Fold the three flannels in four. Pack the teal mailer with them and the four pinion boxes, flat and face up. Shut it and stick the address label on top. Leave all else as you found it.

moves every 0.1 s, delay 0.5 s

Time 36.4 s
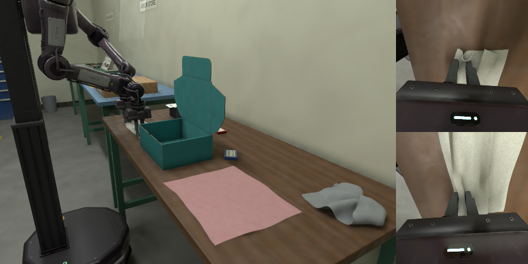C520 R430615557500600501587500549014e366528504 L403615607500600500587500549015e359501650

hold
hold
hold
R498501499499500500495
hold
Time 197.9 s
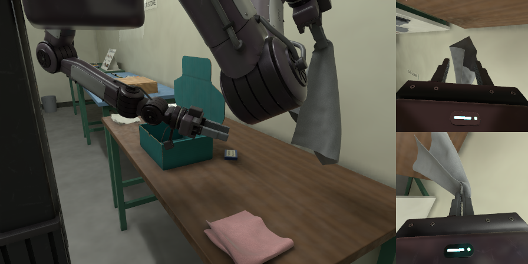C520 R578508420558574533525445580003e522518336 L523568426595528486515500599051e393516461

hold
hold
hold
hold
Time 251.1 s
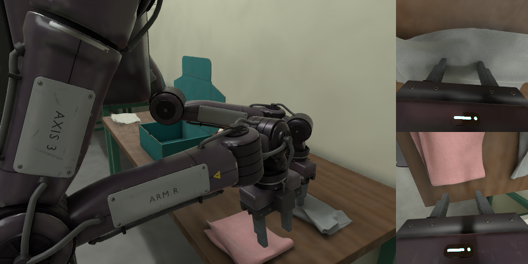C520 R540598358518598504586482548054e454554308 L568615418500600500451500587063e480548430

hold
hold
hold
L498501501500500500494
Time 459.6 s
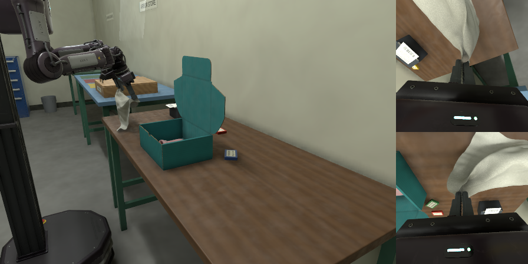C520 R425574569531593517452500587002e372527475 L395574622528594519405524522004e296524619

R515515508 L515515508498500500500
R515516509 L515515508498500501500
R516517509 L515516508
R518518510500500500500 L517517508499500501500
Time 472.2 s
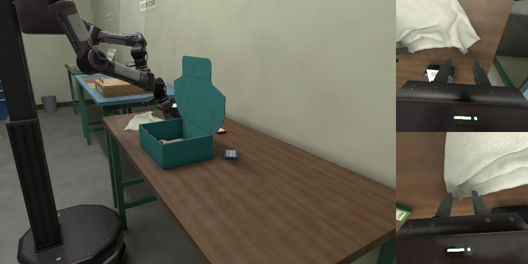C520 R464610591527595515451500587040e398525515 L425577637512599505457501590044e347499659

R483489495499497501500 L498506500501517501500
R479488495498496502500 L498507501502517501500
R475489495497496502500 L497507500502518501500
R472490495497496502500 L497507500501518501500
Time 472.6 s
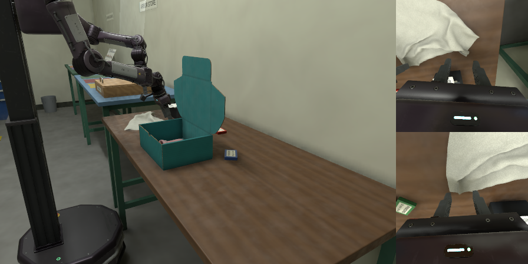C520 R461603590527595515451500587044e396526511 L424581637511599504479499598044e347499659

R470491495497495502500 L497508500501518501500
R469492495497494503500 L497508500501518501500
R469493495497494503500 L497507500502518501500
R470494495497495503500 L498506500502517501500
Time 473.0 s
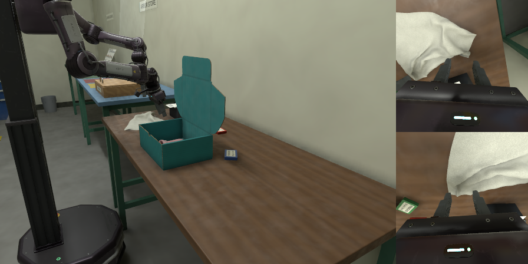C520 R453598588524596514448500585044e391527506 L424584638510599503506496600044e348498660

R473496495497495503500 L498507500501517501500
R476498495497495503500 L498507501501517501500
R478500496497495503500 L498507501501517501500
R479502496497495503500 L497506500501516501500e507495500
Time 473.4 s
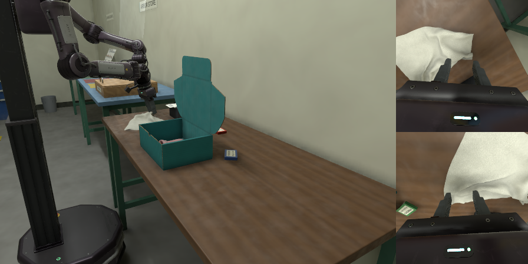C520 R440594586520597512441502581044e386528502 L422588638509600502534495594044e349497660

R480504496497495503500 L497506500502515501500
R480506496498495503500 L498506500502515501500
R481507496498495503500 L498505500501514501500
R483507496498495503500 L498505500501513501500
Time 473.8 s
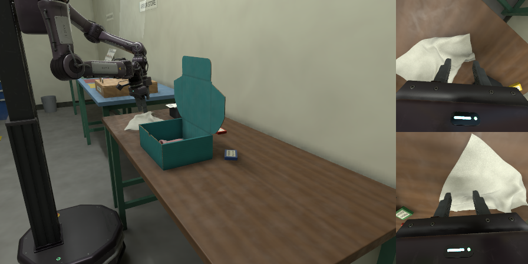C520 R429593584515599508435503576044e381529499 L422591639507600502558494581044e350496660

R486506497498496502500 L498505500501512501500
R490504497498497501500 L498505500501511501500
R495502498499498501500 L499504500501510500500
L498503500500509500500
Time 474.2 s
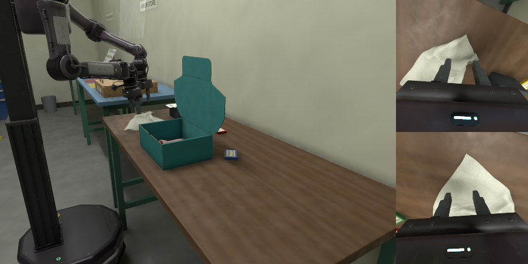C520 R420595583509599506429503570044e378529499 L421594639506600502576494565044e352495660

L498502500500507500500
L499501500501506500500
L499501499
hold
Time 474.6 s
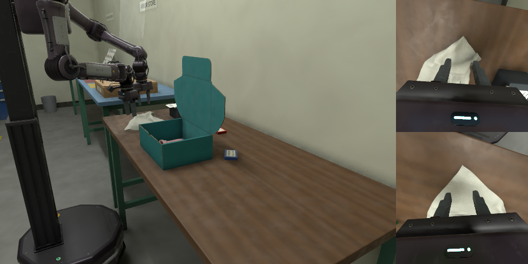C520 R415598582506600503425503566044e376529499 L421597639505600502586495550044e354494659

L499499499
hold
hold
hold
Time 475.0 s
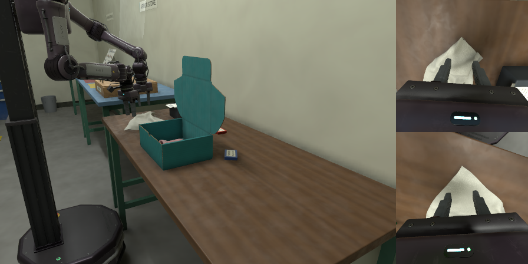C520 R415598582506600503424502565044e376529499 L420598640505600502591494541044e354494659

hold
L499499500
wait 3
R498504498 L499504500500500501500
R496508497499500501500 L498508501
R495512496499500502500 L497512501499499502500
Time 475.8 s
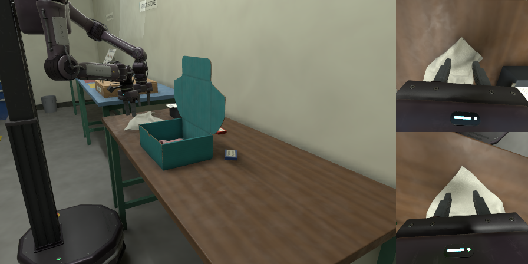C520 R415598582506600503424502565044e376529499 L420598640505600503591494541044e354494659

R494514497499500503500 L498514501498498502500
R494516496499500503500 L498515501499498502500
R495515496499500502500 L497516501499499501500
R496514496499500502500 L497514501499499501500
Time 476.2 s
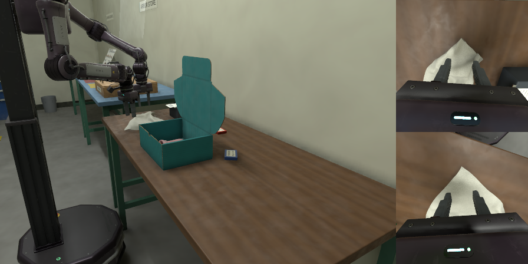C520 R414599582506600503424502565044e376529499 L420600640504600503591495541044e355494659

R496513498 L498512501
R498512498 L499511500
R499510499 L499510499
R499508499 L499508499
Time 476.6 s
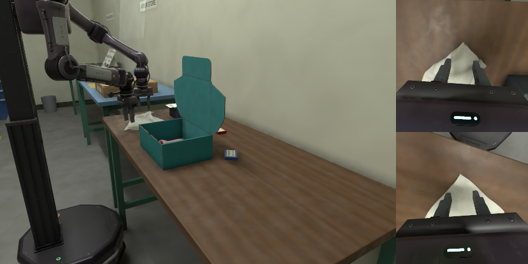C520 R412606581501600501424500565044e375529500 L420606641501600500590499543044e357497655

R499508499500500500500 L499507499
R500506499 L499506499
R500504500 L499504499
R499502500 L499502500
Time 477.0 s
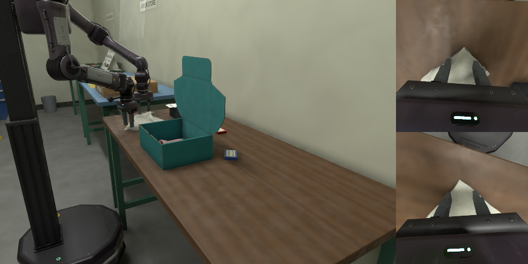C520 R411612580500600500424500565044e376529501 L419612642500600500590500544044e358499651

hold
hold
R499502499500500500494 L499502500500500500493
hold
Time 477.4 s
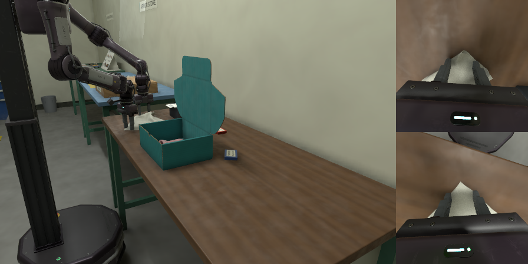C520 R411615580500600500424500565044e377529502 L419615642500600500590500544044e359501649

hold
L499502500501500500504
hold
hold
R499501499500500500494 L499502500500500500495
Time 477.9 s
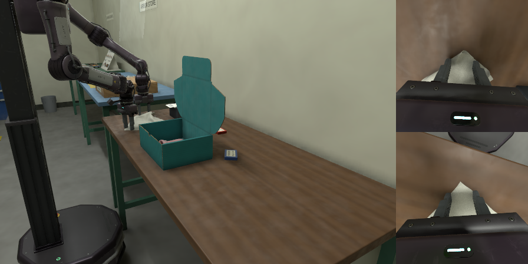C520 R411615580500600500424500565044e378529502 L419615642500600499590500544044e360501648

hold
L498502500500499500494
hold
hold
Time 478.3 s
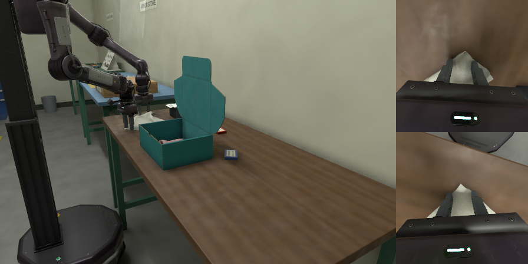C520 R411615580500600500424500565038e378529502 L419615642500600500590500544038e360501648

hold
R499502499499500500495 L498502499501500500494
hold
R499501499500500500495
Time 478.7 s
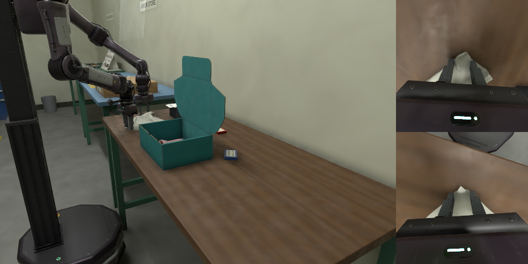C520 R411615580500600501424500565032e378529502 L419615642500600499590501544033e360501648

hold
hold
hold
R499502498500500500494 L498502499500500499494
hold
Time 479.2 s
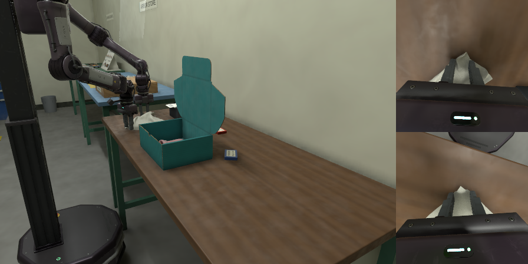C520 R411615580500600500424500565032e378529502 L419615642500600500590500544027e360501648

L499502500500500500500
hold
L499502500
hold
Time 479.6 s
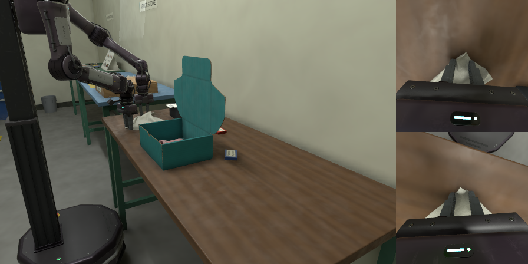C520 R411615580500600500424500565028e378529502 L419615642500600500590500544027e360501648

R499502499499500501494 L499502500500500500494
hold
R499502498500500500500
hold
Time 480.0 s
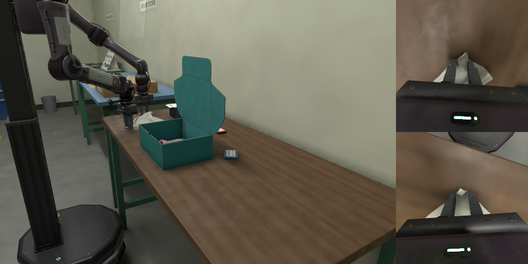C520 R411615580500600500424500565022e378529502 L419615642500600500590500544021e360501648

R499502498500500500494 L498502499501500500494
hold
hold
hold
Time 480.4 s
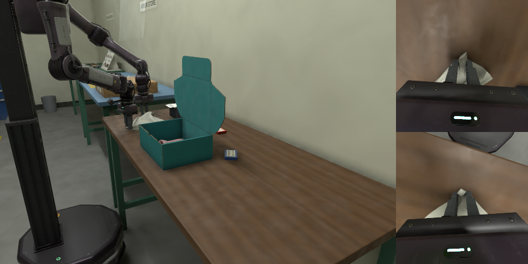C520 R411615580500600500424500565016e378529503 L419615642500600499590500544016e360501648

R499502498500500500497 L498502500500500500496
R499502498500500500497
hold
hold
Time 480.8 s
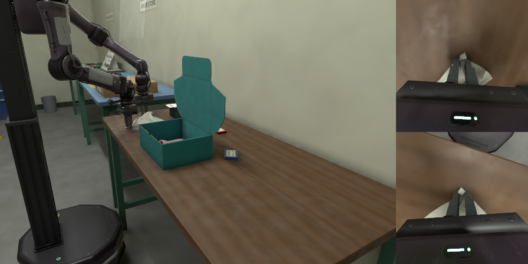C520 R411615580500600500424500565011e378529502 L419615642500600500590500544012e360501648

R499502498499500500495 L499502500500500500495
hold
hold
hold
hold
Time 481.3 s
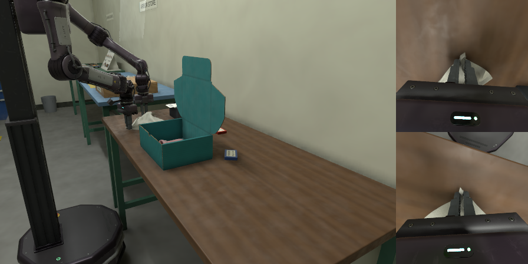C520 R411615580500600501424500565006e378529502 L419615642500600500590500544010e360501648

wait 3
R499501498
R499499498 L498500500
R499498498 L498498500
R500496499 L499496499
R500493499 L499493499501499499500
R500490498501500499500 L498490499501498499500
R502486498501499498500 L498486499501497498500
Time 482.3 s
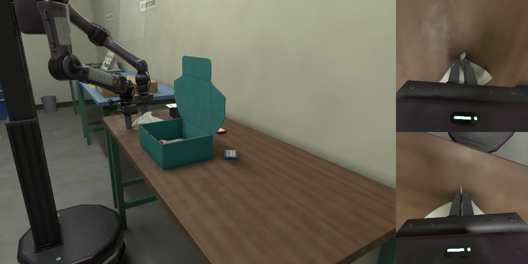C520 R411615580500600500424500565002e378529502 L419615642500600499590500543008e360501648

R505484498501498498500 L498483498501496497500
R506481498501497497500 L498480498501495497500
R507479498502496496500 L498479498502494497500
R508478497502496496500 L499477498502494496500
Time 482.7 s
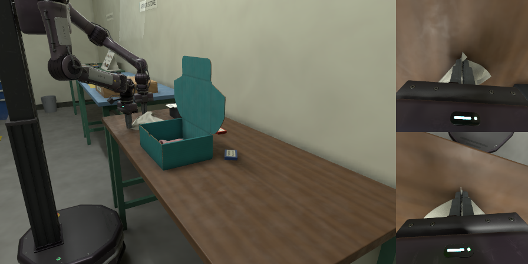C520 R411613580500600500424500565002e377529502 L419613642501600500590499544003e359500650

R509477497502496496500 L499476497502493496500e490491513
R509476498502496496500 L499475497502492495500
R509476498502496496500 L499476498502493495500
R510477499502496495500 L498477498501493496500
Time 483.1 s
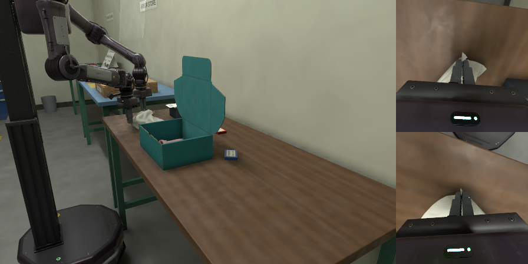C520 R413605580505600502422502563002e377529498 L419606641505600502586495550003e354498656

R510478499502496495500 L500478499501493496500
R511478500502497496500 L501479499502493496500
R511479500501497496500 L501479499501493495500
R513479501501497495500 L502479499501493495500
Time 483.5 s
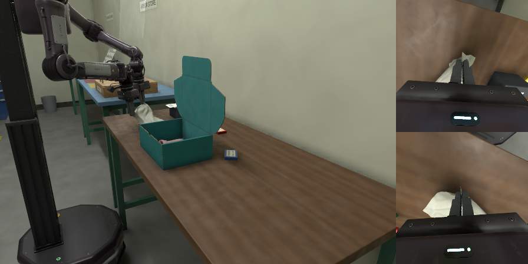C520 R418595579510599506419505558002e377528494 L418595640512599506579487559003e348495662

R515479502502496494500 L502479499501493494500
R516479503502496494500 L503478500501493494500
R517478503502496495500 L503478500500493494500
R518478504502496495500 L504478500501493494500
